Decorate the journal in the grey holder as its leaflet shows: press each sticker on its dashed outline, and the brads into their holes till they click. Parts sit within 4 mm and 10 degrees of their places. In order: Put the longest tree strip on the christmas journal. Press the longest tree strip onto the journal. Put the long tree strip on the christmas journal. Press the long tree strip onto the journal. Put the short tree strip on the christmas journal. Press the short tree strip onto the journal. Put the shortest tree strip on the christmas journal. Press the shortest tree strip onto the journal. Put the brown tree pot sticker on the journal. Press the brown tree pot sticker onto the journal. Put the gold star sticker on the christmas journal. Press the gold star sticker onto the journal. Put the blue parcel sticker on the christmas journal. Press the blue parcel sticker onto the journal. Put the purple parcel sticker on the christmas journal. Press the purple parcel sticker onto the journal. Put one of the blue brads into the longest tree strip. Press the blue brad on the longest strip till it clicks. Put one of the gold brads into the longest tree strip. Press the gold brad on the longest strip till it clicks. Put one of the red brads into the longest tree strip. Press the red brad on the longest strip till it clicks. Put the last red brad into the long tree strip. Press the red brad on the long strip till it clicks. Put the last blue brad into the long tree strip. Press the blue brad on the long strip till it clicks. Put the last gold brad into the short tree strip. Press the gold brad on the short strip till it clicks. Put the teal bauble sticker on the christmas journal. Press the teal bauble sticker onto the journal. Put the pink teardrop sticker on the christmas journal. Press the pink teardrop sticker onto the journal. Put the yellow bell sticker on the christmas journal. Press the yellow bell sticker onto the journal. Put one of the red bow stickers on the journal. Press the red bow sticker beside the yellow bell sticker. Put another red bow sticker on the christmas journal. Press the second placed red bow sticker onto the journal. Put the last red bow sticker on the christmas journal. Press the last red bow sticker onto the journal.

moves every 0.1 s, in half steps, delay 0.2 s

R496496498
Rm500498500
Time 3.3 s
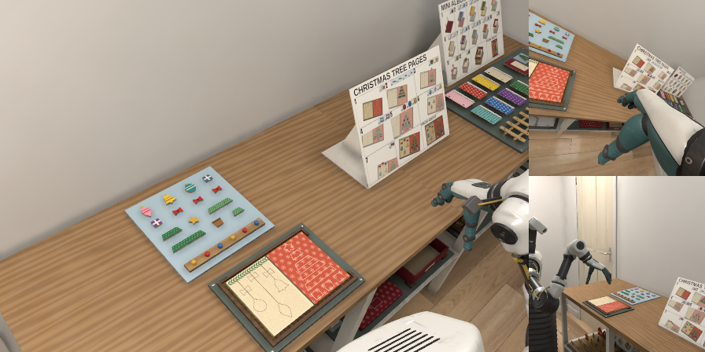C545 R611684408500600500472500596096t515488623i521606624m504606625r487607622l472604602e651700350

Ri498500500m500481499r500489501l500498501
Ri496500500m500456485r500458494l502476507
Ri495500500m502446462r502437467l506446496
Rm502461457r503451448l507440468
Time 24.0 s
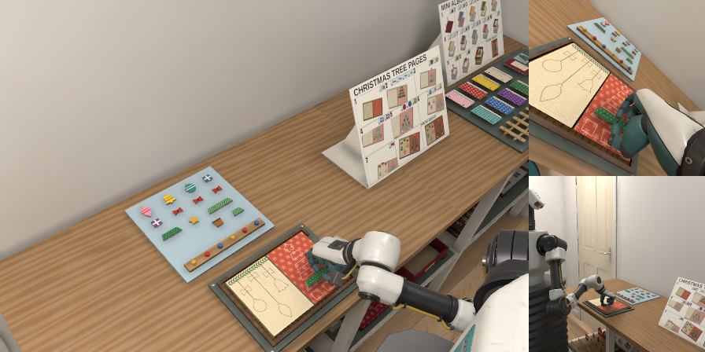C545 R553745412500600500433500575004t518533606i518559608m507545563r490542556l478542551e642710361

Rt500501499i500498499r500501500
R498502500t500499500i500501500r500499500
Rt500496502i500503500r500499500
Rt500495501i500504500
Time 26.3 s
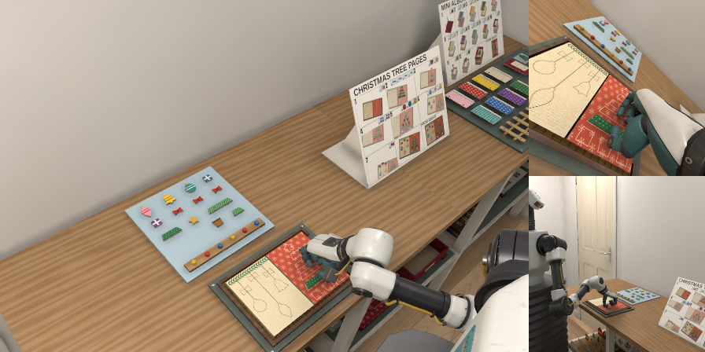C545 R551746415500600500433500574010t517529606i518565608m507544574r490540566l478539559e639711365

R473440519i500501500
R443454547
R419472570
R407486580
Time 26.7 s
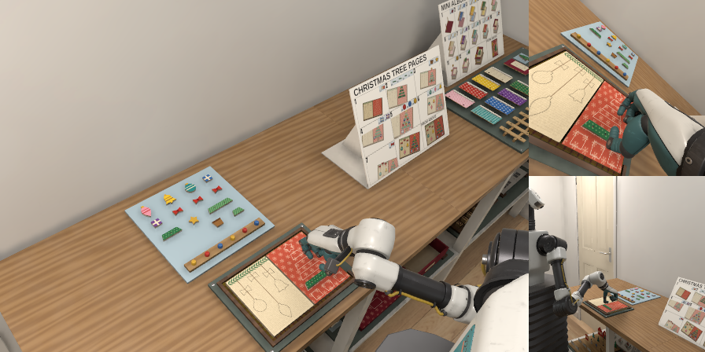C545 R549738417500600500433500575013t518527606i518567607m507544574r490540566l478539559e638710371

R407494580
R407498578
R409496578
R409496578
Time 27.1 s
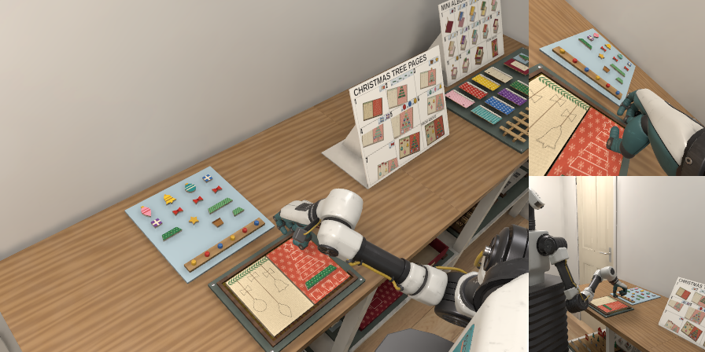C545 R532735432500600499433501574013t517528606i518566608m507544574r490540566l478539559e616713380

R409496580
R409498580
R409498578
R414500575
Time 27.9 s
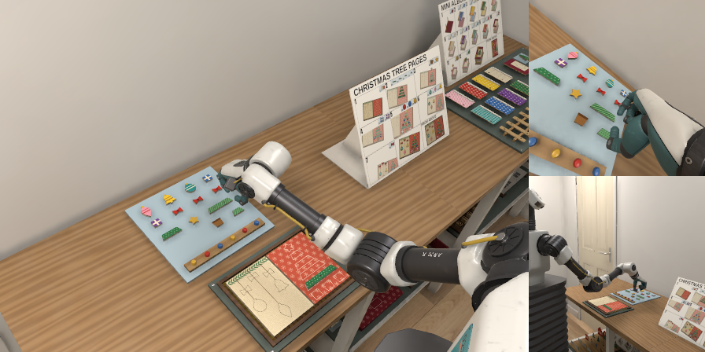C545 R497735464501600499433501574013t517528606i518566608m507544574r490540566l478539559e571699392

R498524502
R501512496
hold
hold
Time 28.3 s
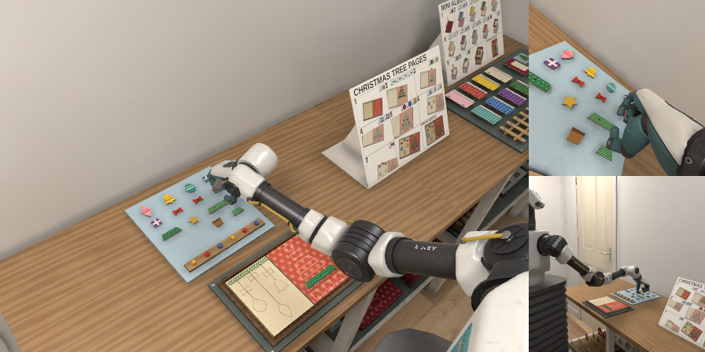C545 R492742468500600500433500574013t517528606i518566608m507544574r490540566l478539559e564694393

hold
R502496498
hold
hold
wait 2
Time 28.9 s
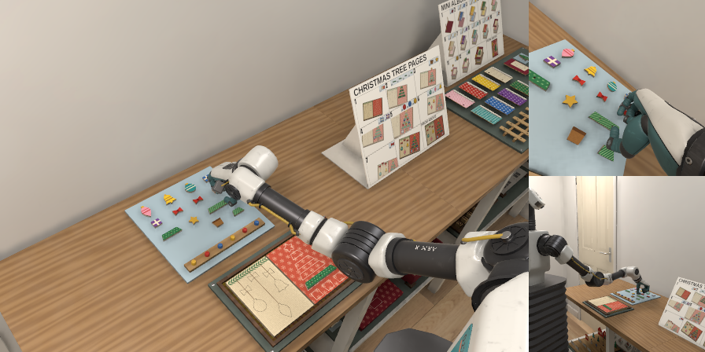C545 R492743468500600500433500575013t517528606i518566608m507544574r490540566l478539559e564694393

hold
R503494497
hold
hold
R503496497
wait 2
R494508490
R489520485
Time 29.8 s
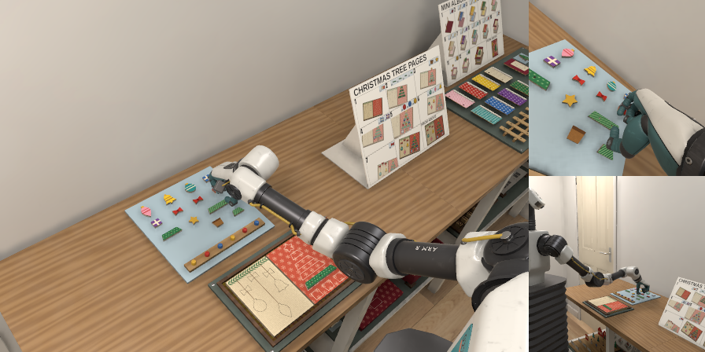C545 R492743468500600500433500575013t517528606i518566608m507544574r490540566l478539559e565695393

R489524485
R493522492
R497518495
R501514496
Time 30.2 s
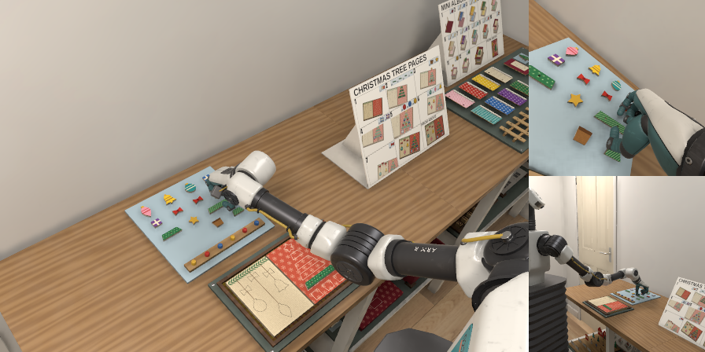C545 R490747466500600500433500575013t517528606i518566608m507544574r490540566l478539559e563694391

R503506497
hold
R500498498
Rt500505500i500495500
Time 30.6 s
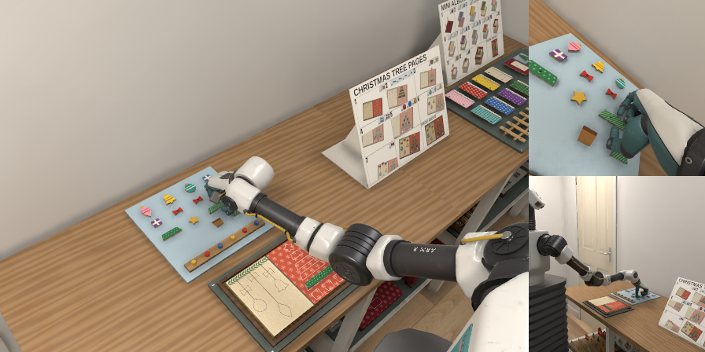C545 R490750466500600500433500575013t517528606i518566608m507544574r490540566l478539559e563694391

hold
Ri500495500
Rt500497500i501495500
Ri501495500
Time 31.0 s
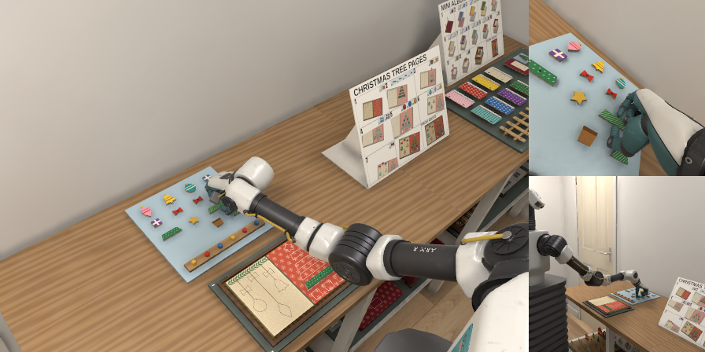C545 R490750466500600500433500575008t517531607i518563608m507544574r490540566l478539559e562694391

Ri501495500
Rt500502499i500498499
Rt500506498i500497498m500500498r500501498l501500498
Rt501508498i501496497m500500497r500500497
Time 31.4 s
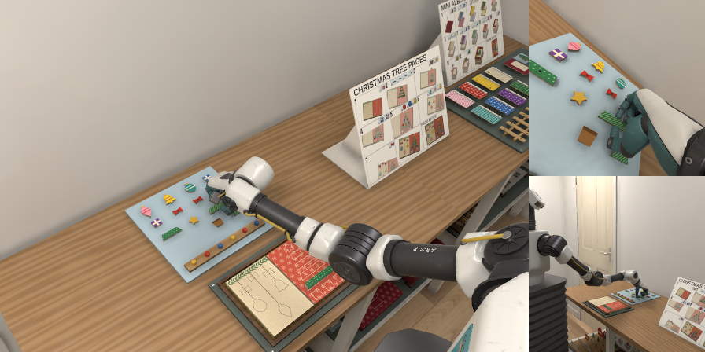C545 R490750466500600500433500575008t517528607i519557608m507544574r490540566l478539559e562694391

Ri501495497m500500497r500500497l501500497
Rt500504498m500500497r500500497
Rm500500497r500500497l501500498
R500496498m500500497r500500497l500500498
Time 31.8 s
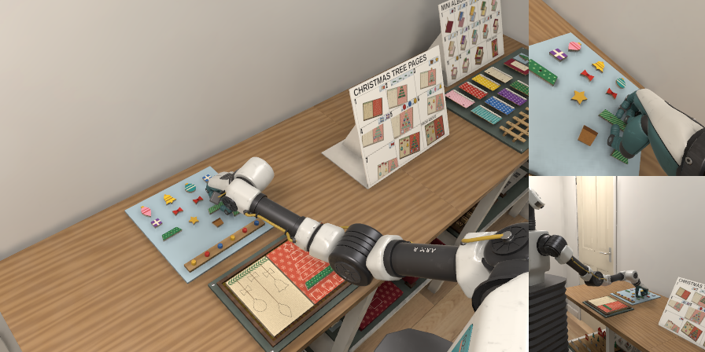C545 R490750466500600500433500575004t518532607i519558608m507544571r490540562l479540557e562694391

hold
R500492498m500500497r500501497l500500498
R500484498
R502466498m500500497r500501498l500501498
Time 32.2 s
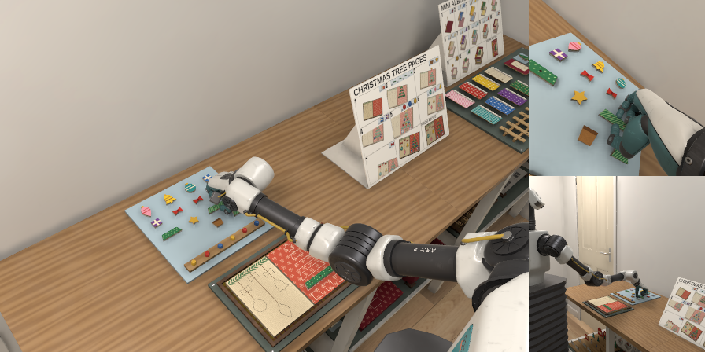C545 R490750466500600500433500574004t518532607i518559608m507544568r490540560l479540554e562694391

R503446497
R513432487498500500500
R533428470m500501498r499501499l500501499
R555444453497500497500
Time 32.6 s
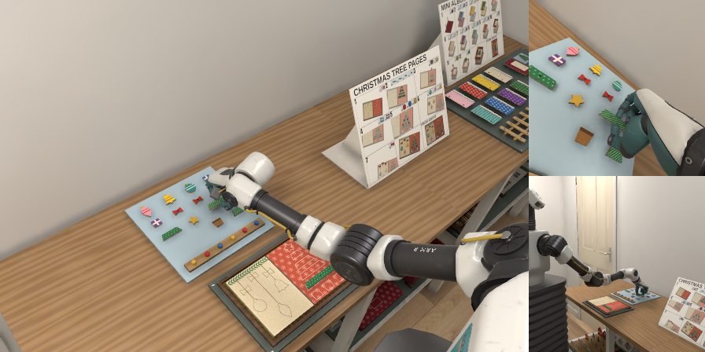C545 R490745466500600500433500575004t518532607i518559608m507544564r490541557l478540552e563695391

R572468440495500495500
R581488430493500494500r500502499
R586496427493500494500
R585498429493502494500
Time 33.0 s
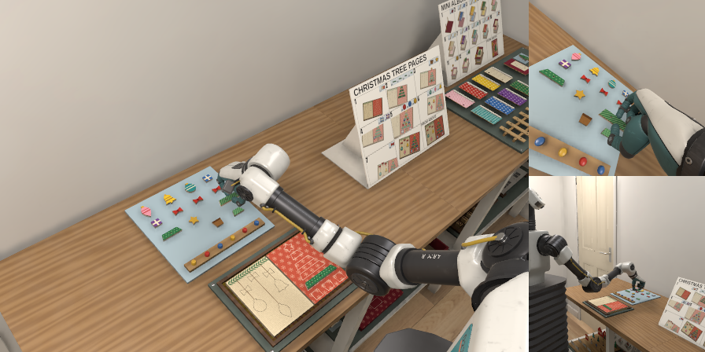C545 R502734457502600498434503575005t518532607i518559608m507545562r490542556l478541551e579705389

R585500429493502494500
R585498429493500492500
R586498427493500494500
R586498427493500494500
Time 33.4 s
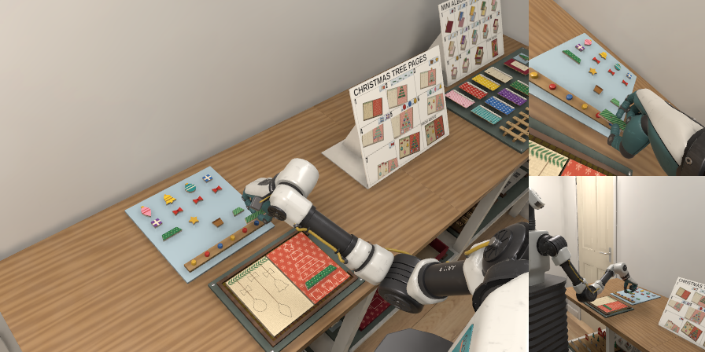C545 R519734443505600494434507575005t518532607i518559608m507545562r490543556l478542551e597711384

R586500427493500494500
R583500428493500494500
R583502430493500494500
R569514439493500494500
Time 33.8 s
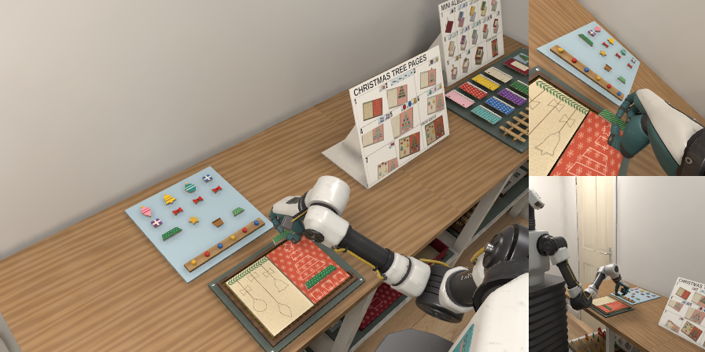C545 R536734428508599491435512575005t518532607i518559608m507545562r490543556l478542551e618712382

R548534457
R526542475497502497500
R508536490
R499522496
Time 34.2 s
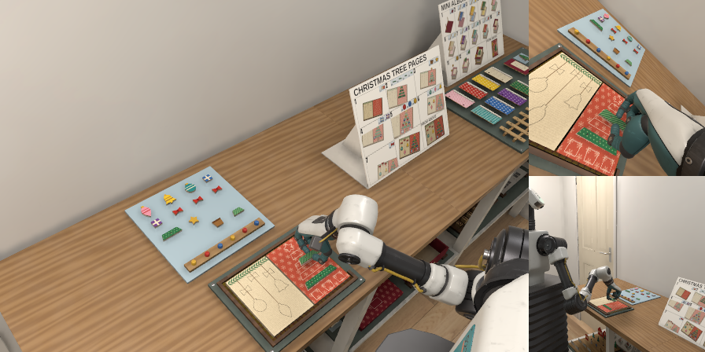C545 R548737419511599488435516574005t518532607i518559608m507545562r490543556l478542551e630710379

R498510500
hold
Rt498503498
hold
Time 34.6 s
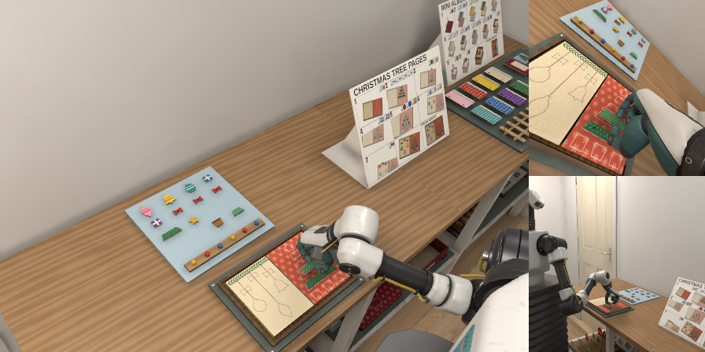C545 R549743417511598487436517575005t518532607i518559608m507545562r490543556l478542551e631711375

hold
hold
hold
R496500499
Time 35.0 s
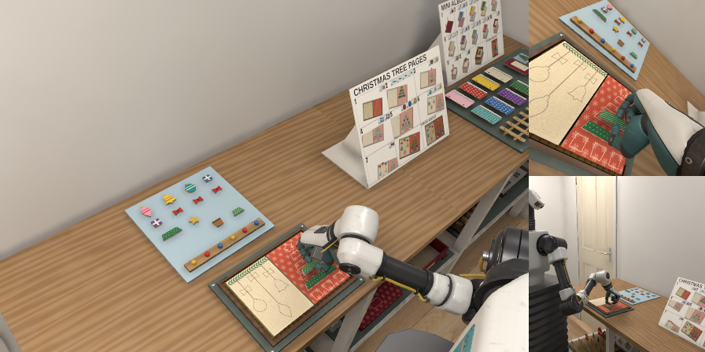C545 R549743417511598487436517575005t517532607i518559608m507545562r490543556l478542551e631711375

hold
hold
hold
R497504497
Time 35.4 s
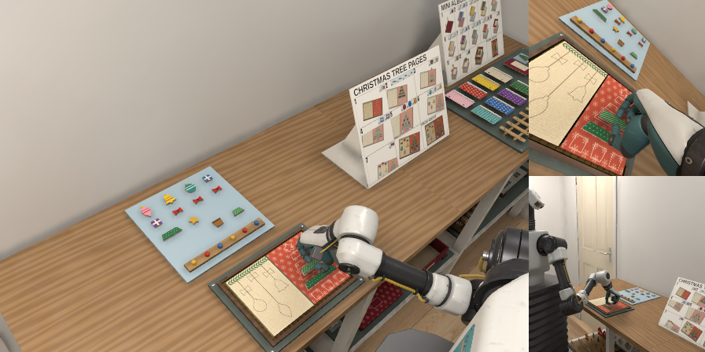C545 R549743418511598487436517575005t517532607i518559608m507545562r490543556l478542551e631711375

R497512497
R498516498
R498512498t500502499i501495497
R498506498t500501499i500498499
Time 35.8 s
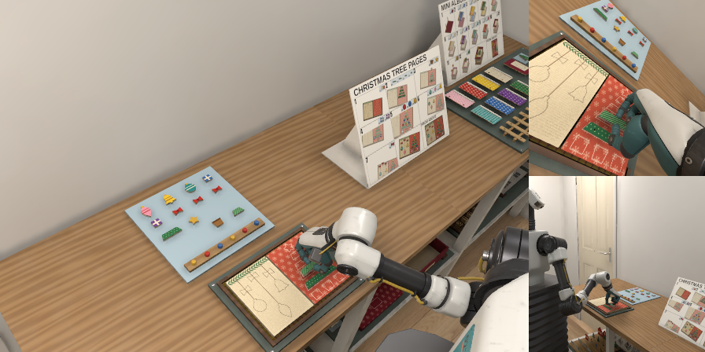C545 R549745417511598487436518575005t517532607i518559608m507545562r490543556l478542551e630712373

R498500498500502500500t500499500i500501500
Rt500496500i500503500
Rt500495501i500504500
Rt500497500
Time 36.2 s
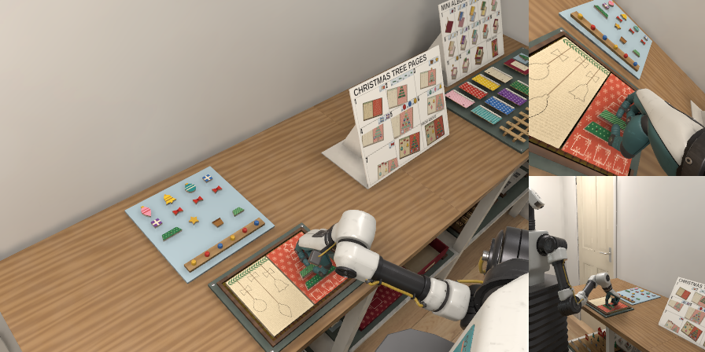C545 R549746417511598486436518575007t517531607i518561608m507545562r490543556l478542551e630712372

R498496498t500501500
R498486498
R503478495i499502500m500499502r500499502l500500501
R514480485i499501500m500499506r500498504
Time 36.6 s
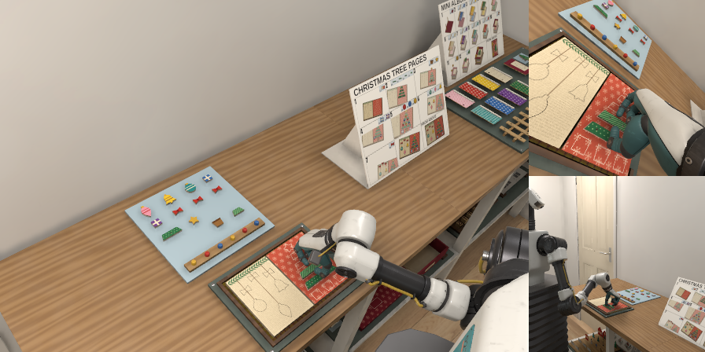C545 R549746417511598486437518575010t517529607i518564608m507545562r490543556l478542551e630712373

R522492476r500496505l501498505
R517504479m500500506r500499506l501499503
R506512489m500500506r500500504l501498504
R501510496r500501503l501498503
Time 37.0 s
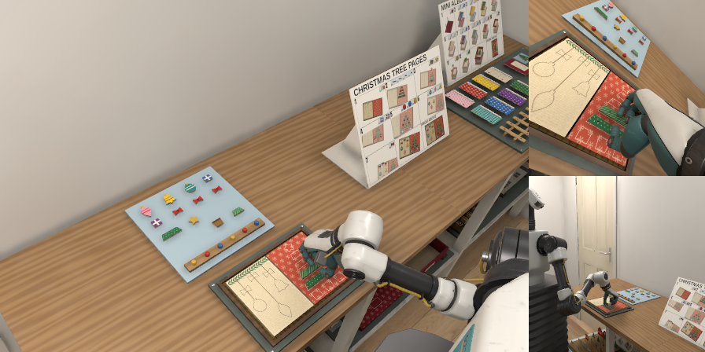C545 R552744414511598487437517575010t517530607i517565608m507544569r490540561l478540555e634711372

Rt501500500m499500503r500500502
R498504498r500500502l500500502
Rm500500501
hold
R498498498i500501501
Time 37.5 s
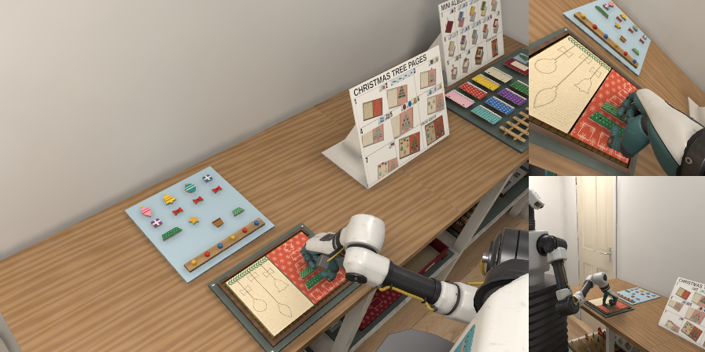C545 R552745414511599487437517575009t518530607i518564607m506543574r490541565l479538559e635711371

R498490498
R496474499t499497500i499503501
R489452502
R469446510502500500500i500501500
R435456518504498501500
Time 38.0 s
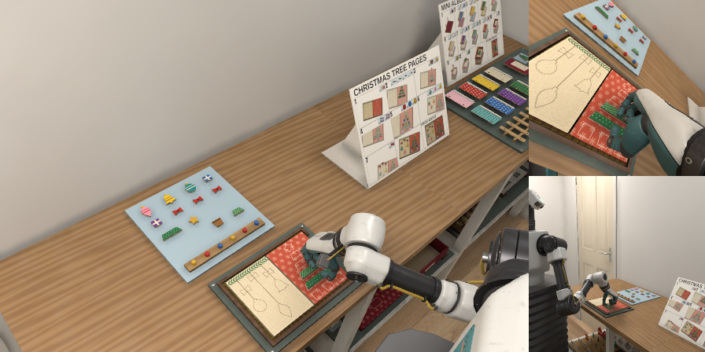C545 R552743414511598486437517575010t518529607i517565608m506543574r490541565l479539559e635711372

R406474527503498503500
R393486530503498503500l500500501
R393494532505500503500
R395498530505500503500
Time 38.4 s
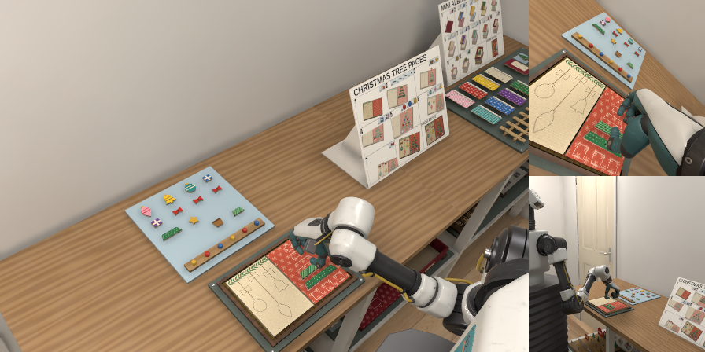C545 R539735418509599488436515575013t517527607i517567608m506543574r490541565l479539559e611716372

R397498531505500505500
R395496532507498506500
R395496532507498506500
R395498530507500506500
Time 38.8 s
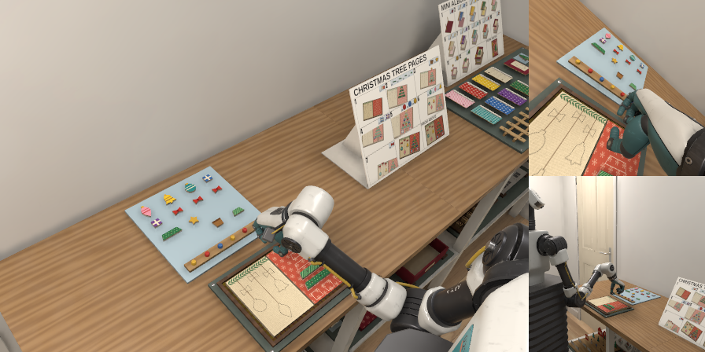C545 R520735424508599490435512575013t517527607i517567608m506543574r490541566l478539560e593716370

R395498530
R397498531507500506500
R397496533
R397498533507500506500
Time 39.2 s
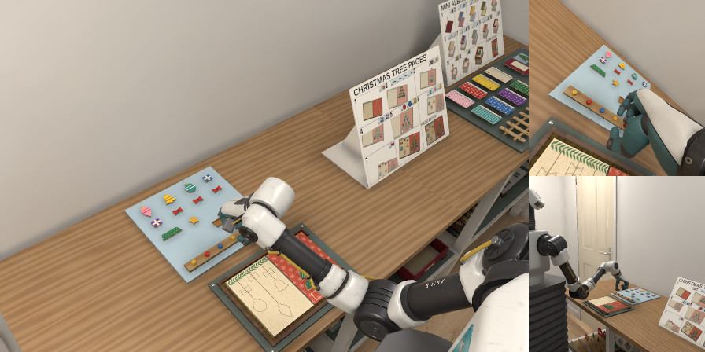C545 R496734432505600494434508575013t517527607i517567608m506543574r490541566l478539560e569708372

R399498531507500506500
R406500529507500506500
R417506525505500505500
R436524521503500505500
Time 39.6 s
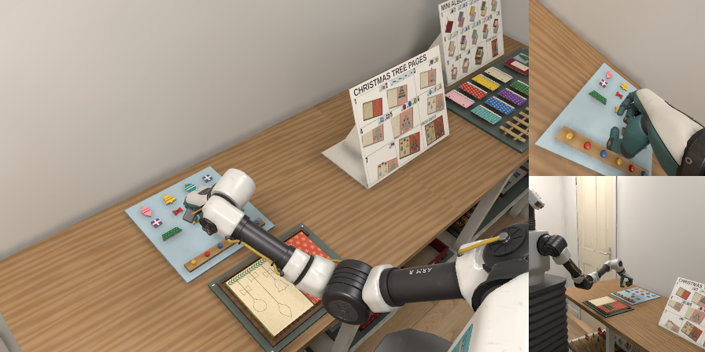C545 R475735438503600497434504575013t517527607i517567608m506543574r490541566l478539560e552696375

R460538514503500503500
R482536506
R496524501
R502512498
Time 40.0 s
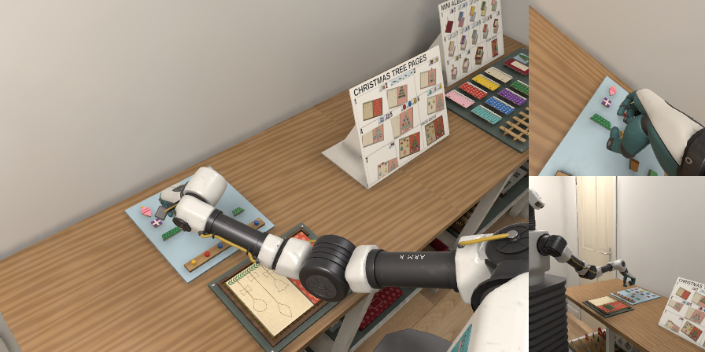C545 R463740442501600499433501574013t517527607i517567608m506543574r490541566l478539560e544685378

hold
hold
hold
hold
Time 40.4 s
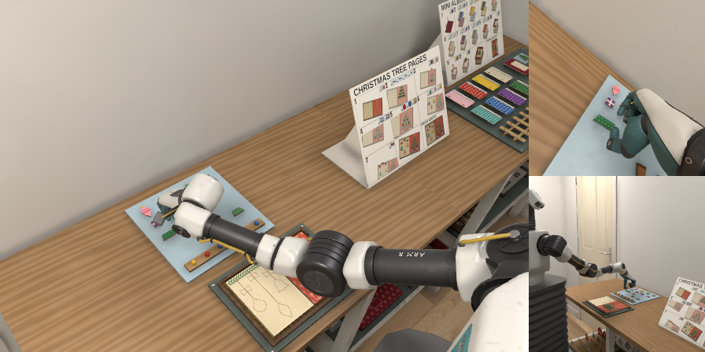C545 R463743442501600500433501575013t517527607i517567608m506543574r490541566l478539560e544685378

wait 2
R505496497
R505496495
hold
R503496497
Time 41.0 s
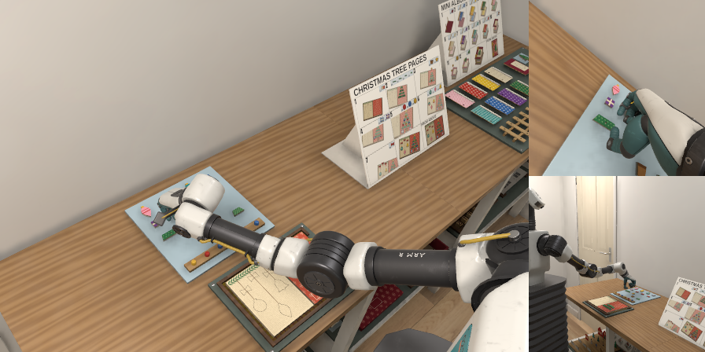C545 R463743443500600500433500575013t517527607i517567608m506543574r490541566l478539560e544686378

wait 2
R496508491
R489518485
R489524485
R493522492
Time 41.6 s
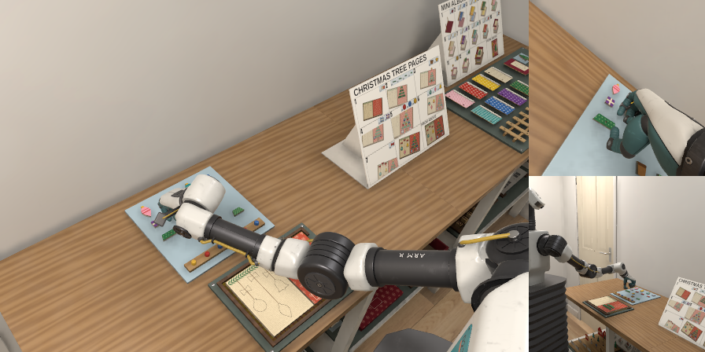C545 R463744442501600500433501575013t517527607i517567608m506543574r490541566l478539560e543685378

R499520496
R501514496
R503506497
R503500497
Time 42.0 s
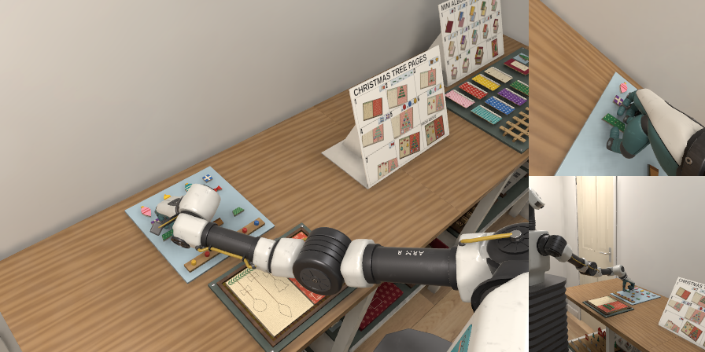C545 R461749441501600500433501575013t517527607i517567608m506543574r490541566l478539560e542682378

hold
R503500497500500500500t501505500i501495500
hold
Ri500495500
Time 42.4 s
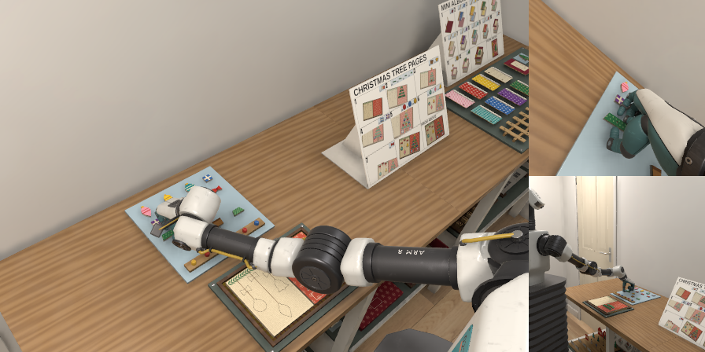C545 R461750441500600500434500575011t517528607i518565608m506543574r490541566l478539560e541682378

Rt500502499i500495500
Rt500497499i501495500
Rt500498500i500499500
Rt500501499i500498499l501501499
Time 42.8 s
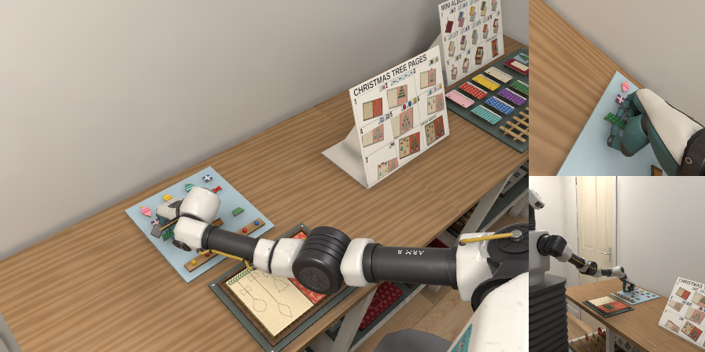C545 R461750441500600500433500575006t518531606i518559608m506543574r490541566l478539560e541682378

Rt500506498i500497498m500500497r500500498l501501498
Rt500506497i501495497r500500497l501500497
Rm500500497r500500497l501500497
Rt500505498i501493497m500500497r500500497
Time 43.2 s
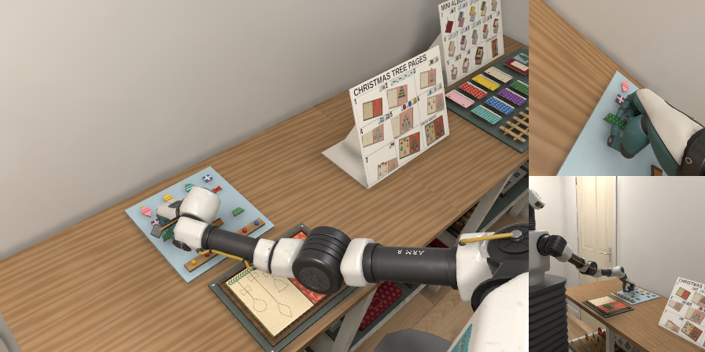C545 R461750440500600500433500575004t518532606i518559608m507544572r490541564l479539558e541682378

Rm500500497r500500497l500500498
Rm500500497l500500498
Rm500500497r500500497l500500498
R502492498
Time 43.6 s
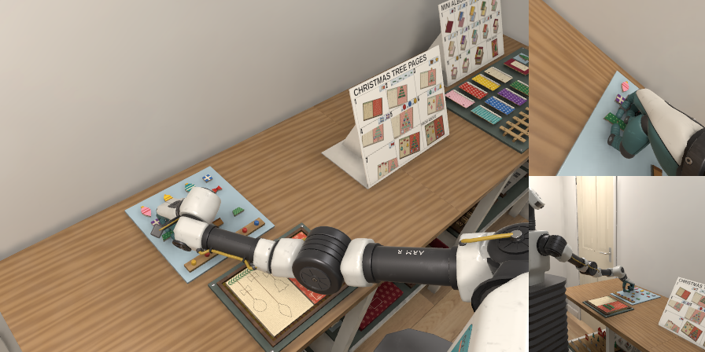C545 R461750440500600500433500575004t518532606i518559608m507544568r490540560l479539555e541682378

R502482498m500500497r500501497l500501498
R502464498
R503442497
R516434493m500501498r500501499l500501499
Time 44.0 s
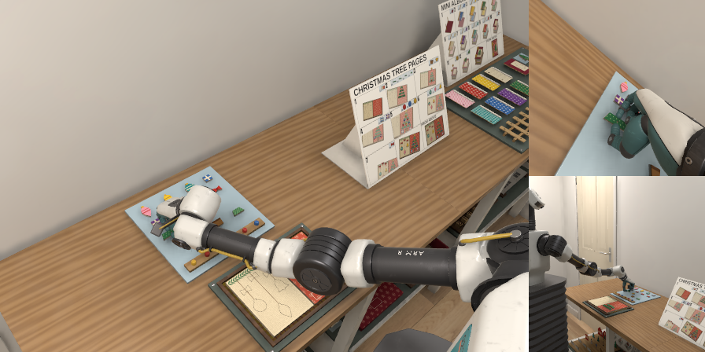C545 R461747441500600500434500575004t518532606i518559608m507544565r490541557l479540552e542683378

R537440488498500498500
R558452486497500497500
R578466482495500497500i502492496r499501499l500501499
R599482477493502494500
